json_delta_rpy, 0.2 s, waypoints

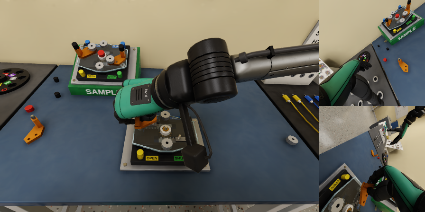R 426 -54 102, 48 -12 -87, 24 97 0, 7, tips 15 35 124, 23 58 125, 7 57 125, -10 42 56, -22 42 50. L 496 346 154, 0 0 -100, -99 17 0, 96, tips 15 12 123, 21 -106 124, 4 -106 125, -13 -107 122, -28 -104 102. Base. Head -16 32. Camera 176 -24 379, 69 -23 -69, -26 -96 6

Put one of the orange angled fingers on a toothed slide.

{"right": {"position": {"x": -1.0, "y": -0.7, "z": -5.4}, "rotation": {"roll": -0.1, "pitch": 0.1, "yaw": 0.0}, "grip": 0.00, "thumb": {"thumb_x": 1.7, "thumb_y": 14.9, "thumb_z": -4.9}, "index": {"index_x": -1.2, "index_y": -6.9, "index_z": -2.2}, "middle": {"middle_x": -0.9, "middle_y": -6.9, "middle_z": -3.1}, "ring": {"ring_x": -0.5, "ring_y": -0.6, "ring_z": 0.8}, "little": {"little_x": 0.7, "little_y": -0.8, "little_z": 0.3}}, "left": {"position": {"x": 0.0, "y": -0.1, "z": 0.1}, "thumb": {"thumb_x": 0.0, "thumb_y": -0.1, "thumb_z": 0.0}, "middle": {"middle_x": 0.0, "middle_y": 0.1, "middle_z": 0.0}}, "head": {"pan": -0.2, "tilt": -0.1}}
